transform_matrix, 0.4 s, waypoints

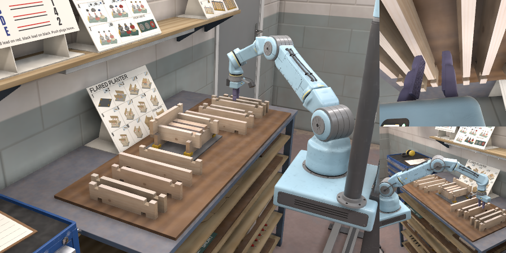R 595 -404 112, 0 0 -100, -4 100 0, 27. Base. Camera -176 1446 795, 45 -81 -39, -88 -48 0
matrix: -0.999 -0.036 0.004 0.595 -0.036 0.999 0.002 -0.404 -0.004 0.002 -1.000 0.112; gripper: 0.027
base: 0.000 0.000 0.000

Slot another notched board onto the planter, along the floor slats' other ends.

matrix: -1.000 -0.001 0.004 0.592 -0.001 1.000 0.001 -0.412 -0.004 0.001 -1.000 0.110
